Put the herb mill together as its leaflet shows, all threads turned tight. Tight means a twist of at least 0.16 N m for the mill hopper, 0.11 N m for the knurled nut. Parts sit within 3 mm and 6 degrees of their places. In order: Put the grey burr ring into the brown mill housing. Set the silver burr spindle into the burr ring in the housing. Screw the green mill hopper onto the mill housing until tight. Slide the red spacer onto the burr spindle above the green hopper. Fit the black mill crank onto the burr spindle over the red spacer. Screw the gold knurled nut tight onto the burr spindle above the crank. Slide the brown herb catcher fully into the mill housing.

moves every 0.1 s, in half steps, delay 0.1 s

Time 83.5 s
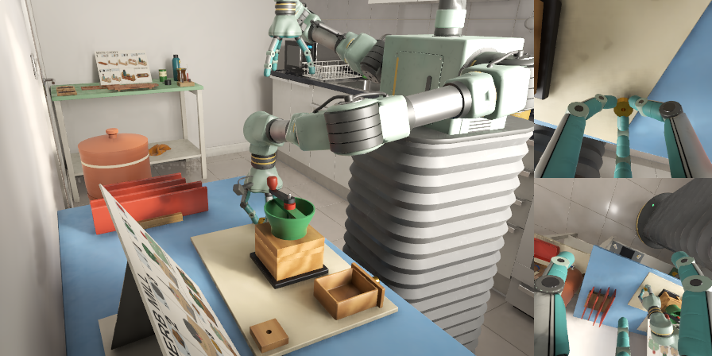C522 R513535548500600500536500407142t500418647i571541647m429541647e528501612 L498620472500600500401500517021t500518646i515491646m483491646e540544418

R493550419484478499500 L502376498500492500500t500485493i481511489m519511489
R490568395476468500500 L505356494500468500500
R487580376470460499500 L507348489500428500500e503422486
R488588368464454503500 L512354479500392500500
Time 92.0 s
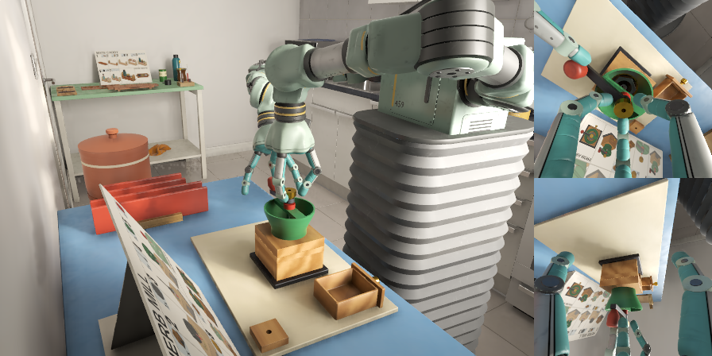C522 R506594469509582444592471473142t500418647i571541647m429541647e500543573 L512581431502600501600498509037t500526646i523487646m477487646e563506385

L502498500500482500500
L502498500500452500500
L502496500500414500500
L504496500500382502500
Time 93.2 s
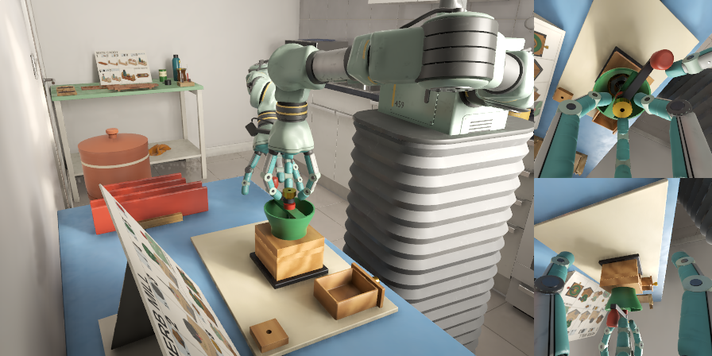C522 R506595469509582444592471473142t500418647i571541647m429541647e500544573 L512581431499600501490499599038t500527646i523486647m476486647e564511383

L502496500500348500500
L502498500500348500500
L502498500500346500500
L502498500500346500500
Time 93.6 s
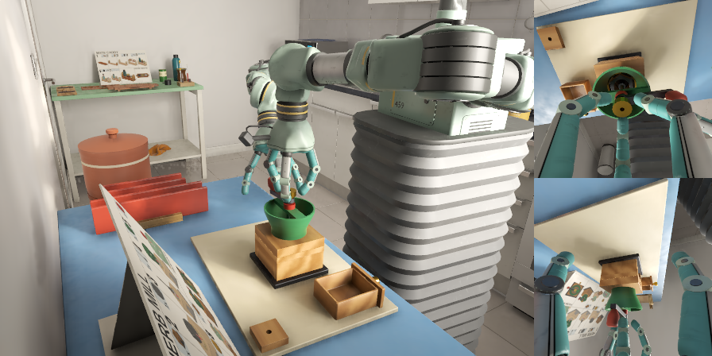C522 R506594469509582444592471473142t500418647i571541647m429541647e500544573 L512581431499600500420499560038t500527646i523486647m476486647e563514383

L504496500500346500500
L502496500500346500500
L502496500500346500500
L502498500500346500500e494540499
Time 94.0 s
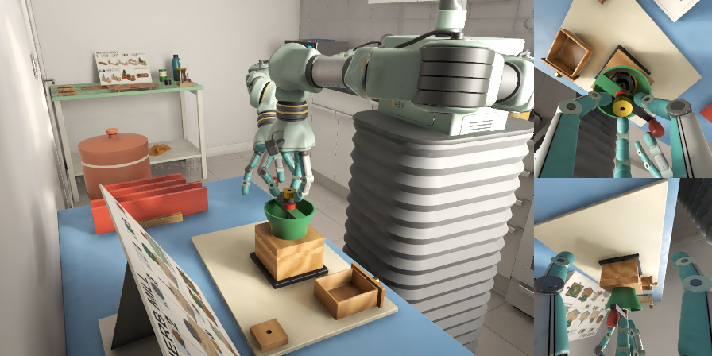C522 R506594469509582444592471473142t500418647i571541647m429541647e500544573 L512581431500600500402499481038t500527646i523486647m476486647e563518382

L502498500500346500500
L502498500500346500500
L502498500500346500500
L502498500500346500500
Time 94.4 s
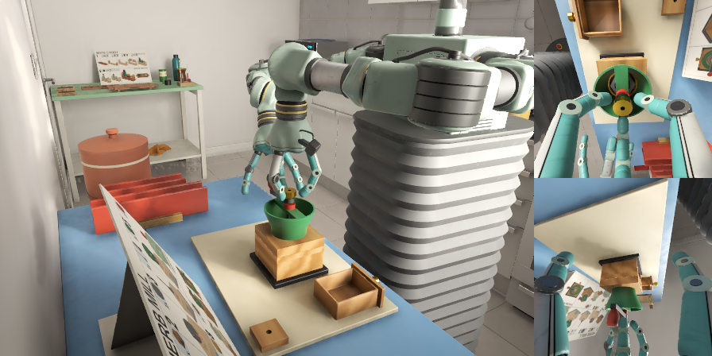C522 R506594469509582444592471473142t500418647i571541647m429541647e500543573 L512581431500600500448500414038t500527646i523486647m476486647e562524382

L502498500500348500500
L502498500500348500500
L504498500500356500500
L502496500500370500500
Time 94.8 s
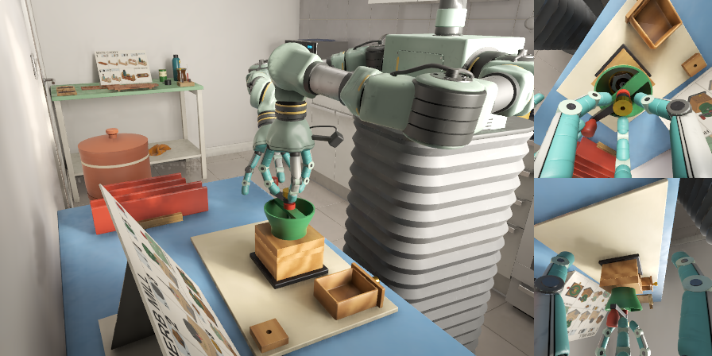C522 R506595469509582444592471473142t500418647i571541647m429541647e500543573 L512581431500600500528500404038t500527646i523486647m476486647e562529382

L504498500500402500500
L502496500500440502500
hold
hold
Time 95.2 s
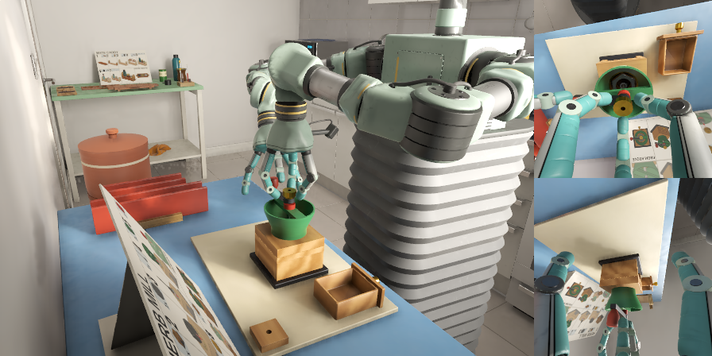C522 R506594469509582444592471473142t500418647i571541647m429541647e500543573 L512581431501600500578500437038t500527646i523486647m476486647e562534383

L504498500500498500500
hold
Lt500497501i497502500m504503500
L502498500t500489501i490506500m511506500
Lt500496500i497502500m504502499
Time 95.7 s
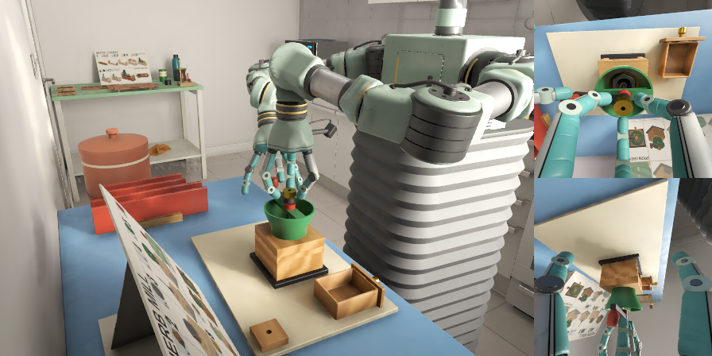C522 R506594469509582444592471473142t500418647i571541647m429541647e500543573 L512581431500600500580500440037t500526646i523487647m476486647e562534382

Lt500494498i492504497m508505497
Lt500490495i486508493m513508493
Lt500491496i488507495m512507495
L502496500500504500500t500490496i488507494m512507494
L504496500500532500500i487508493m513507493
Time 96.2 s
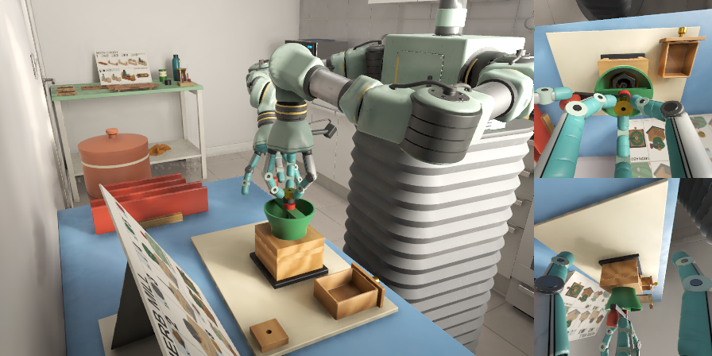C522 R506594469509582444592471473142t500418647i571541647m429541647e500543573 L512581431500600500580500440022t500519646i517491646m484491646e562534383

L502496500500566500500
L502496500500604500500
L502496502500628500500
L502496502500644500500
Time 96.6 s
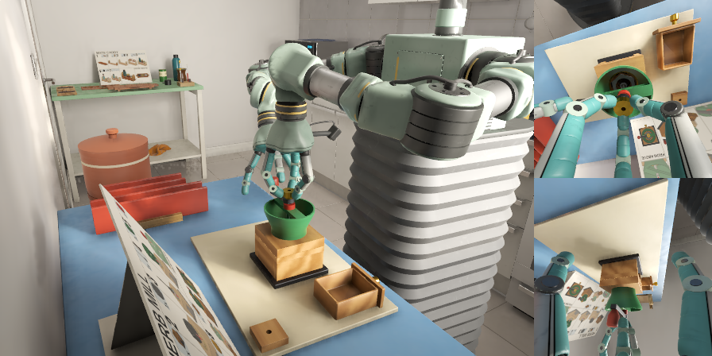C522 R506594469509582444592471473142t500418647i571541647m429541647e500543573 L512581431500600500561500421022t500519646i516491646m484491646e562532382

L502496502502650500500
L502496500502652500500
L502496500502652500500
L504496500500654502500
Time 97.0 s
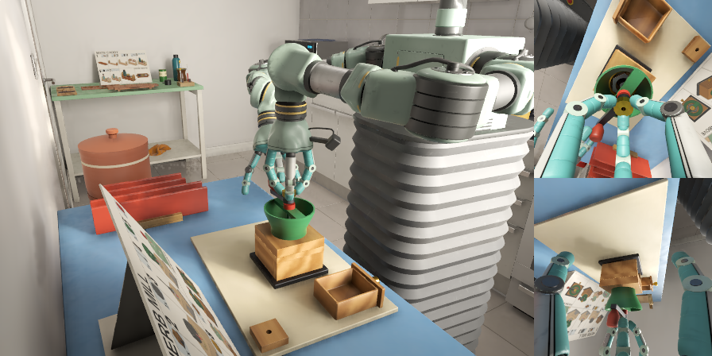C522 R506594469509582444592471473142t500418647i571541647m429541647e500543573 L512581431501600500487500401022t500520646i516491646m484491646e562526382

L504496502500654502500
L504496502500654500500
Rm499499500 L502496502500652500500
L502496502500652500500
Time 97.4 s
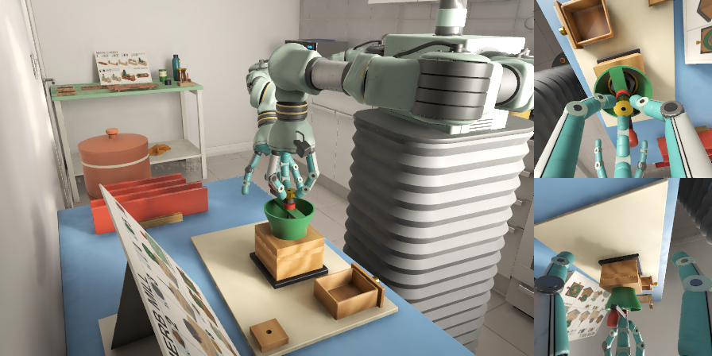C522 R506594469509582444592471473142t500418647i571541647m429541647e500543573 L512581431500600500418500443022t500520646i516491646m484491646e563520382

L502496502502654500500
L502496502502654500500t500489495i487509493m514508493
L502496502502654500500t500487494i485510492m516509491e499480506
L502496502500654500500t500486493i483511490m518510490
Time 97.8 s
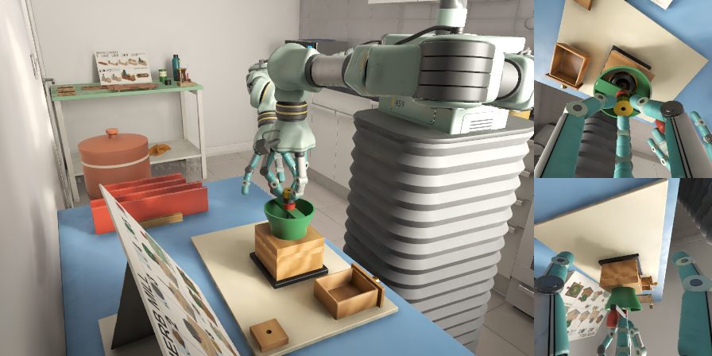C522 R506594469509582444592471473142t500418647i571541647m429541647e500543573 L512581431501600500402501522022t500519646i517491646m484491646e563516383

L504496502500654500500t500485493i482511490m519510489
L504496502500654500500
L504496500502654500500
L502496500502652500500
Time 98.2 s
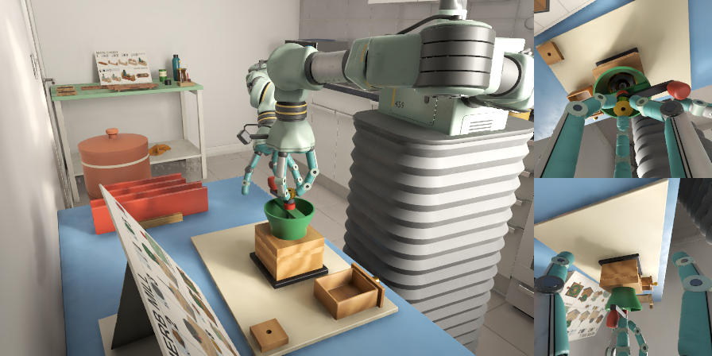C522 R506594469509582444592471473142t500418647i571541647m429541647e500544573 L512581431501600500450501587021t500519646i517491646m484491646e563512383

L502496500502652500500
L502496500500652500500
L502496500500654500500
L502496500500654500500
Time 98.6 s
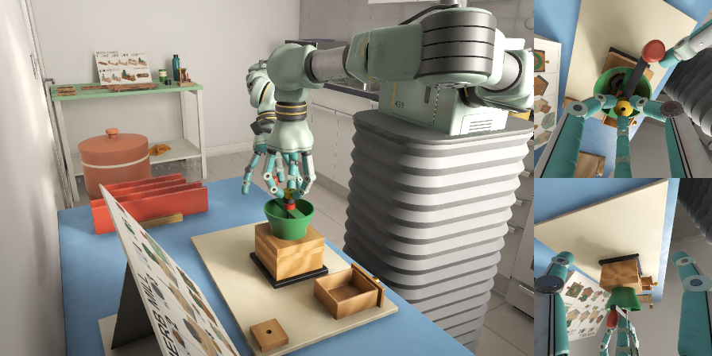C522 R506594469509582444592471473142t500418647i571541647m429541647e500544573 L512581431501600500530500595021t500519646i516491646m484491646e563509384

L502496500502652500500
L502496500502638500500
Rm501500500 L502496500500616500500
L502496500500578500500t500491496i488508494m513508493
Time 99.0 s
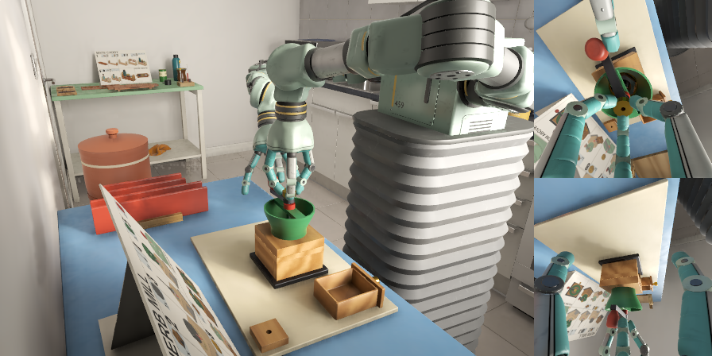C522 R506594469509582444592471473142t500418647i571541647m429541647e500544573 L512581431500600500590500543021t500519646i516491646m484491646e563506385

L504496500500544500500
hold
hold
Rm499499500
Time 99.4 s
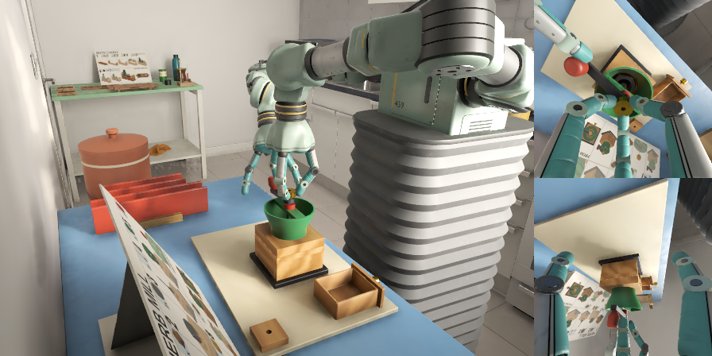C522 R506594469509582444592471473142t500418647i571541647m430541647e500544573 L512581431500600500599500510022t500519646i517491646m484491646e563505386

hold
Lt500495498i494504497m507504497
L502498500t500499500i499500500m501500500
Lt500501500i501499500m499499500
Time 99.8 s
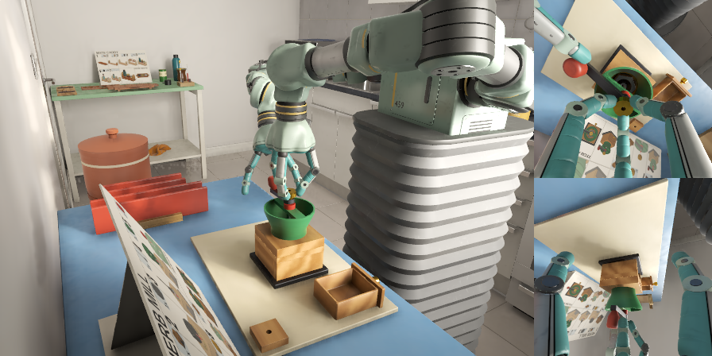C522 R506594469509582444592471473142t500418647i571541647m429541647e500544573 L512581431500600500600500510022t500519646i517491646m484491646e563505385

Lt500503500i502499500m498499500
Lt500504500i503499500m497498500
Lt500506500i505497500m495497500
Lm495497500
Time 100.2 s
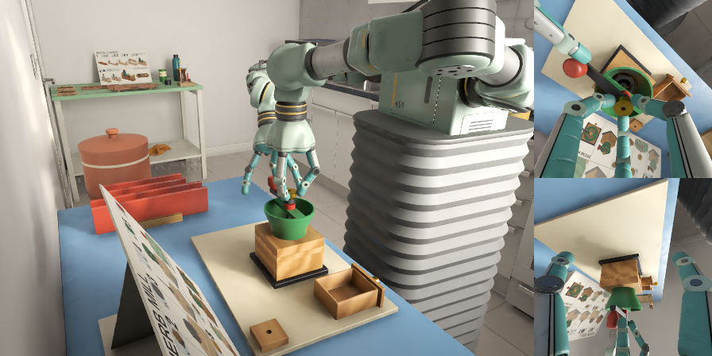C522 R506594469509582444592471473142t500418647i571541647m429541647e500544573 L512581431500600500600500510027t500523647i519489646m482490646e563505385

hold
hold
hold
L504498500500482500500
L504496500500452500500
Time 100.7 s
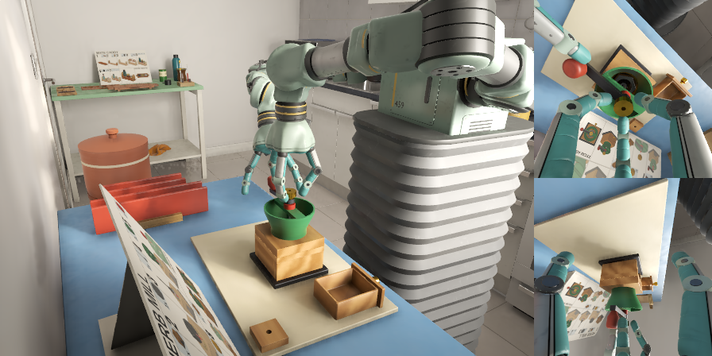C522 R506594469509582444592471473142t500418647i571541647m429541647e500544573 L512581431500600500600500510038t500527647i523487646m477487646e563505385

L504496500500414500500
L502496500500382500500
L502498500500362500500
L502498500498352500500
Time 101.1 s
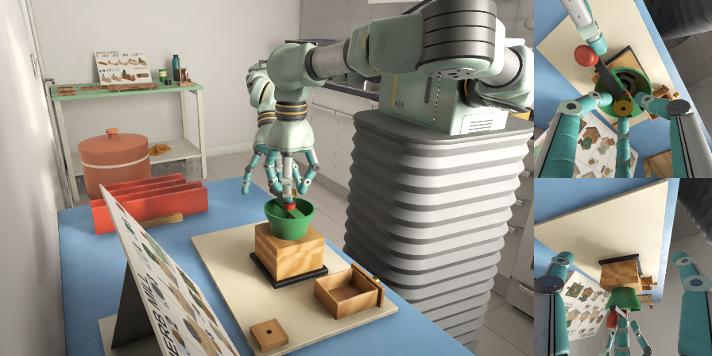C522 R506594469509582444592471473142t500418647i571541647m429541647e500544573 L512581431501600500590499544038t500527647i523487646m477487646e563506385

L502498500498350500500
L504498500498348500500
L504498500500348502500
L504498500500346502500e497530494
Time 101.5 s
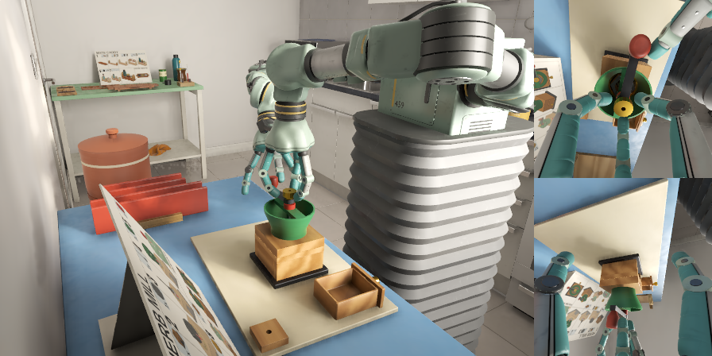C522 R506594469509582444592471473142t500418647i571541647m429541647e500544573 L512581431501600500530500595038t500527647i523487646m477487646e563508384

L502496500500346502500
L502498500500346500500
Rm500501500 L502498500500348500500
L502498500500348500500
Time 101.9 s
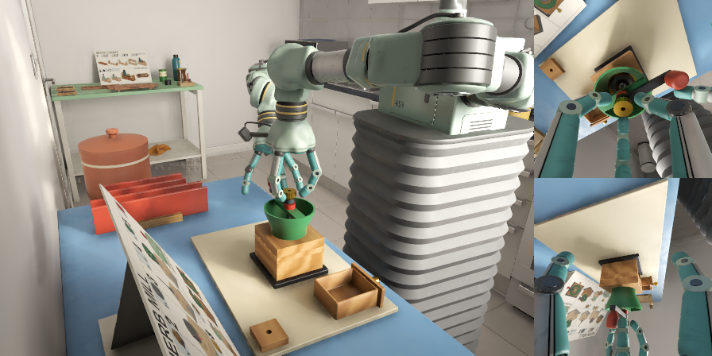C522 R506594469509582444592471473142t500418647i571541647m429540647e500543573 L512581431500600500450500587038t500527647i523487646m477487646e563512383

L502498500498348500500
L504498502498346500500
L504498502500346500500
L504498502500346500500
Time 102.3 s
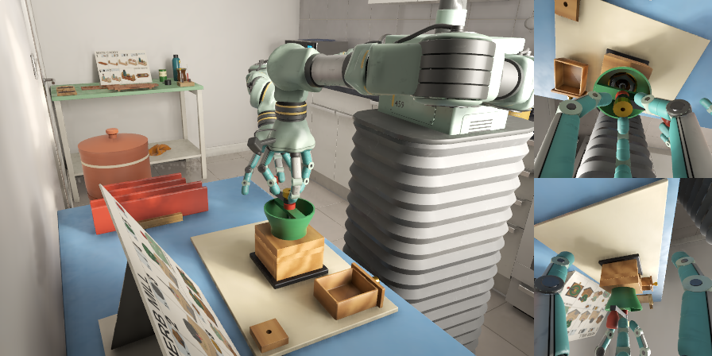C522 R506594469509582444592471473142t500418647i571541647m429541646e500544573 L512581431500600500402500522038t500527647i523487646m477487646e563516382

L502498500500348500500
L502498500500348500500
L502498500498348500500
L502498500498346500500
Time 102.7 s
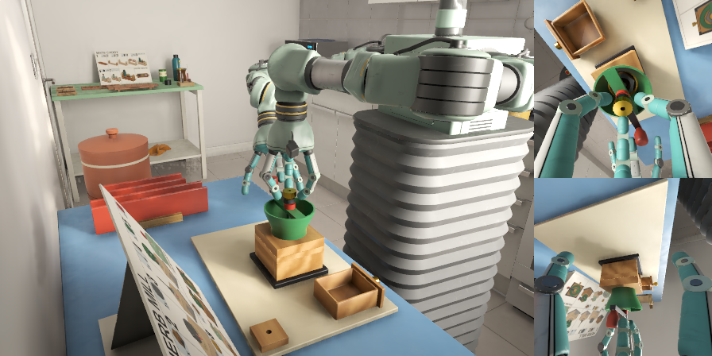C522 R506594469509582444592471473142t500418647i571541647m429541646e500544573 L512581431500600500418500443038t500527647i523487646m477487646e563521382

L504498500498346500500
L502496500500346500500
L504498500500348500500e494546501
L502498500500348500500
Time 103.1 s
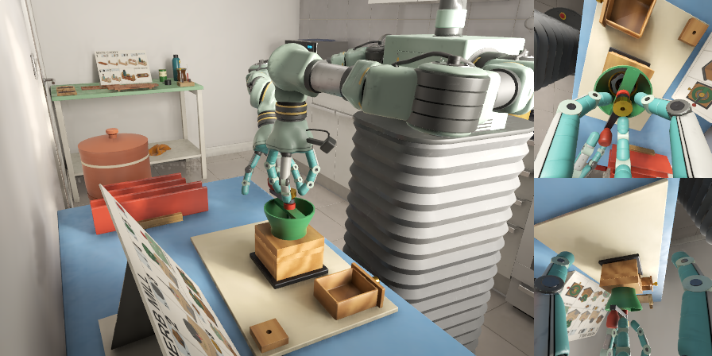C522 R506594469509582444592471473142t500418647i571541647m429541646e500543573 L512581431500600500487500401038t500527647i523487646m477487646e562525382

L502498500500356500500
L502498500500370500500
L502496502500402500500
L504498502500440500500
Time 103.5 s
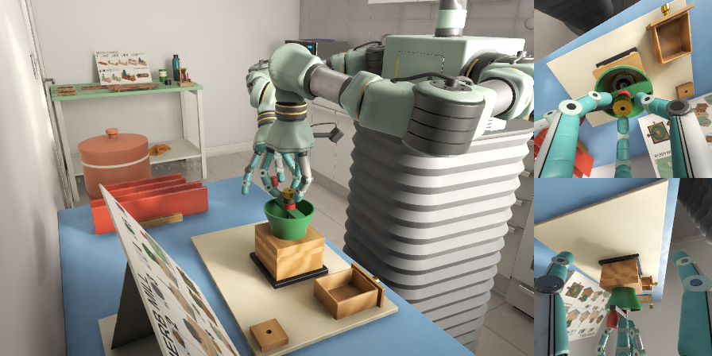C522 R506594469509582444592471473142t500418647i571541647m429541646e500544573 L512581431500600500561500421038t500527647i523487646m477487646e562532382

hold
hold
hold
hold
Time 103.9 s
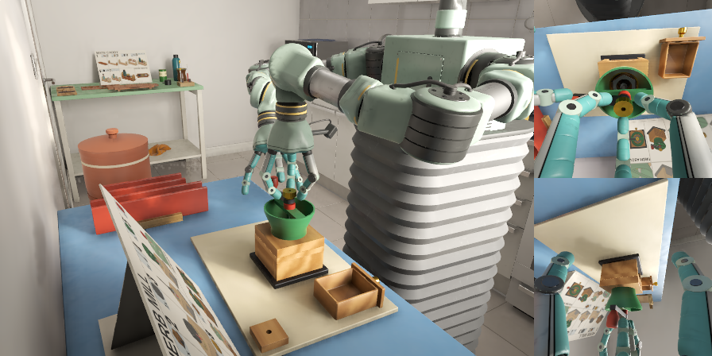C522 R506594469509582444592471473142t500418647i571541647m429541646e500544573 L512581431500600500580500440038t500527647i523487646m477487646e562534382

Lt500496500i497502500m503501500
Lt500488500i490506500m510505500
Lt500496499i495503499m504502499
Lt500498500i498501500m501501500
Lt500497499i498501499m502501499
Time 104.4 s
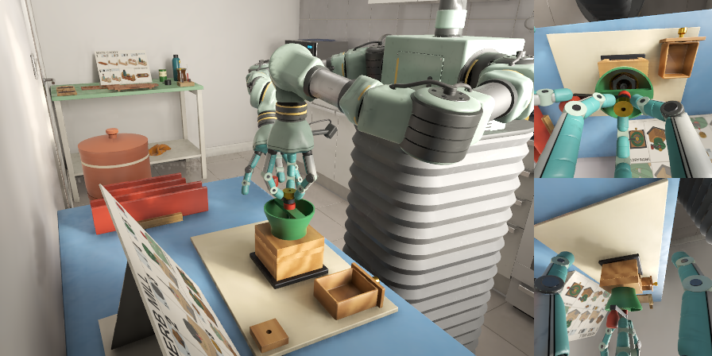C522 R506594469509582444592471473142t500418647i571541647m429541646e500544573 L512581431500600500580500440025t500520647i518490647m482490646e562534382

Lt500490497i489506495m510506496
Lt500485494i482510491m517510492
Lt500483492i480512488m520511489
L502496500500506500500
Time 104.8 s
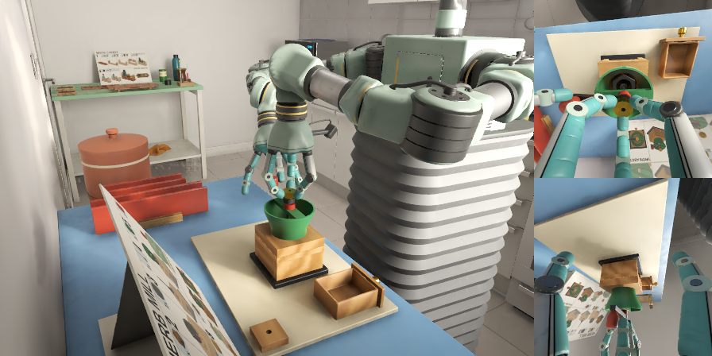C522 R506594469509582444592471473142t500418647i571541647m429541646e500544573 L512581431500600500580500440021t500518646i516491646m483490646e562534382

L502496500500532500500i481511489m519511489
L502496500500566500500i481510489
L502496500500602500500
Rm500499500 L502496500500628500500
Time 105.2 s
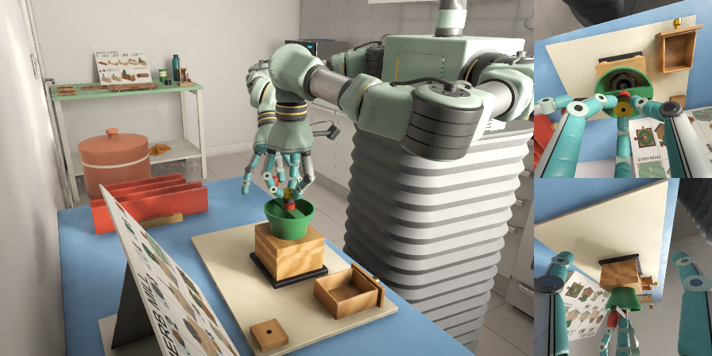C522 R506594469509582444592471473142t500418647i571541647m429542646e500544573 L512581431501600500567500425021t500518646i515491646m483491646e562533382

L502496500500644500500
L502496500500650500500t500489495i487507493m513508493
Rm500499500 L502496500500652502500
L502496500500652500500
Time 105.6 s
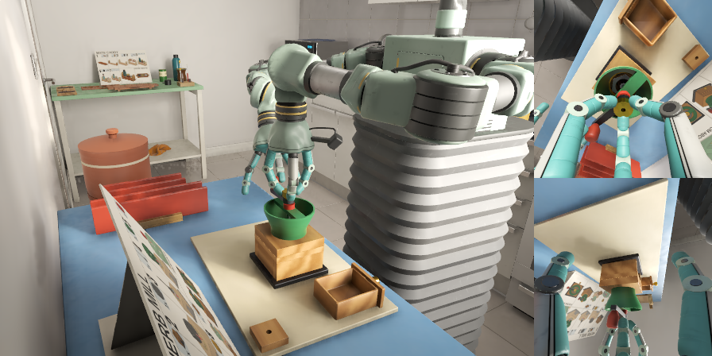C522 R506594469509582444592471473142t500418647i571541647m429541646e500544573 L512581431501600500497500400021t500518646i515491646m483491646e562527382

L502498500500654500500i488507494m514507493
L500496502500654500500i487508493m515508493
L500496502500654500500i488508494m515507493
L502496502500654500500
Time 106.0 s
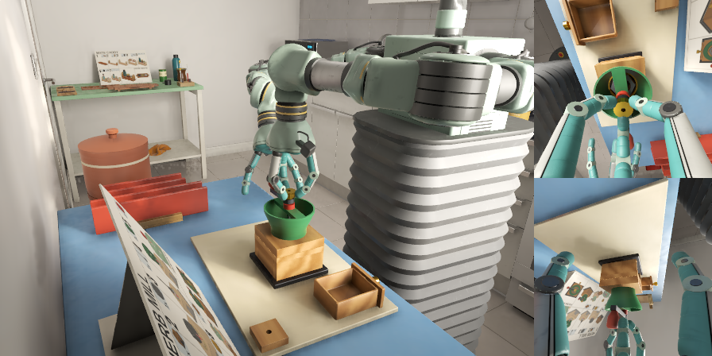C522 R506594469509582444592471473142t500418647i571541647m429541647e500544573 L512581430500600499424500435021t500518646i515491646m483491646e563521382

L502496502500654500500i487508493
L502498502500654500500t500488494i485509492m516509492
Rm499499500 L502498502500652500500
L502498502500652500500
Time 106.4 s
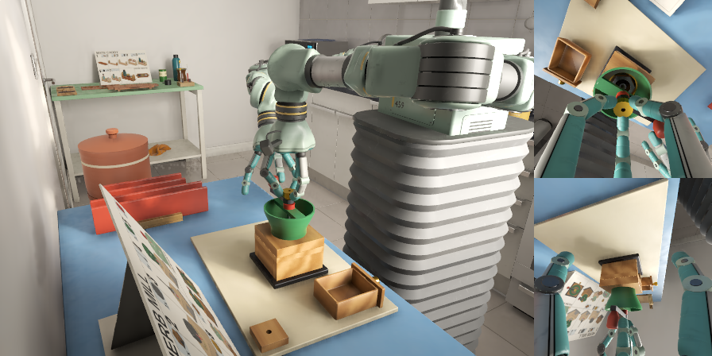C522 R506594469509582444592471473142t500418647i571541647m429541647e500544573 L512581431500600499401500512021t500518646i516491646m483490646e563517383

L502496502500652500500
L504496502500654500500
L504496502500654500500
L504498502500654500500t500489495i487508493m516508492
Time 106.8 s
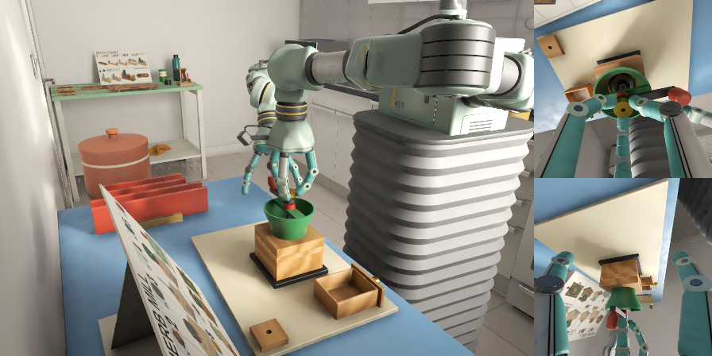C522 R506594469509582444592471473142t500418647i571541647m429541646e500544573 L512581431500600499442500581021t500518646i515491646m483491646e563512383

L504496500500654500500i488508494m515507493
L502496500500654500500
Rm500499501 L502496500500654498500
L502498500500652498500
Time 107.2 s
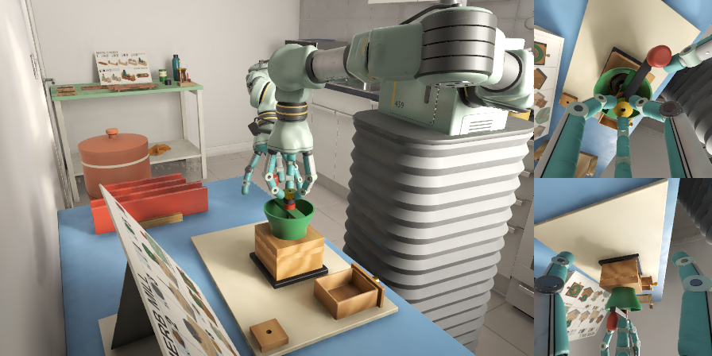C522 R506594469509582444592471473142t500418647i571541647m429541646e500544573 L512581431499600500521500598021t500518646i516491646m483490646e563509384

L504498500500652500500
Rm501499500 L504498500500650500500
L504496500500638500500
L502496500500618500500
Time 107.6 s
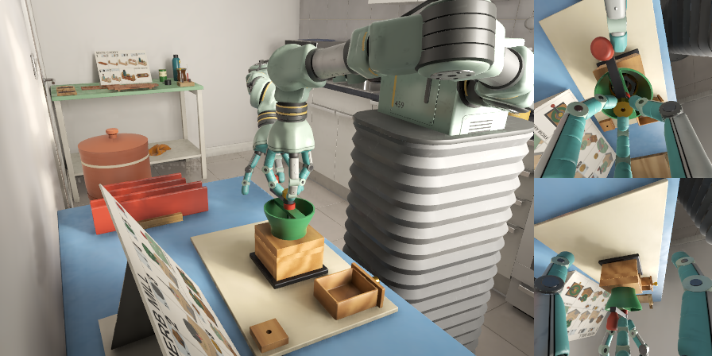C522 R506594469509582444592471473142t500418647i571541647m429540647e500544573 L512581431500600500586500551021t500518646i516491646m483490646e563506385

L502496500500580500500
Rm499500500
Rm499501499
hold
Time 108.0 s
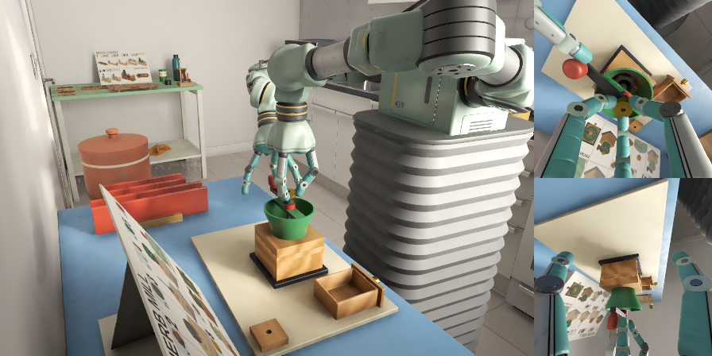C522 R506594469509582444592471473142t500418647i571541647m429540647e500544573 L512581431500600500599500510021t500518646i516491646m483490646e564505386

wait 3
Rm499500500
hold
hold
Lt500495498i493504497m508504497
Lt500501500i499500500m501500500
Lt500502500i501499500m499499500
Lt500502500i502499500m498499500
